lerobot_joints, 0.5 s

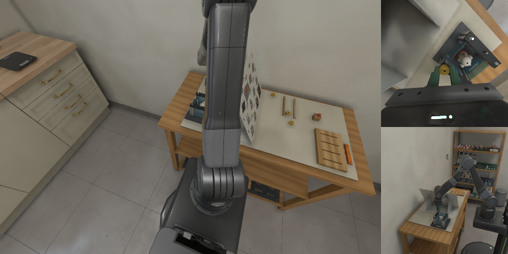R joints -23 42 92 0 46 160, 524 124 124, 0 0 -100, -68 73 0, 23. Torso joints 498. Base. Camera -101 27 728, 53 20 -82, 35 -94 0
{"j1.pos": -22.8, "j2.pos": 41.6, "j3.pos": 92.2, "j4.pos": -0.1, "j5.pos": 46.0, "j6.pos": 159.9, "grip.pos": 21, "t1.pos": 498.3, "forward.pos": 0.0, "left.pos": 0.0, "turn_left.pos": 0.0}

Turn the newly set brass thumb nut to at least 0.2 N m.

{"j1.pos": -22.8, "j2.pos": 41.6, "j3.pos": 92.3, "j4.pos": -0.1, "j5.pos": 46.0, "j6.pos": 125.1, "grip.pos": 32, "t1.pos": 498.3, "forward.pos": 0.0, "left.pos": -0.2, "turn_left.pos": 0.0}
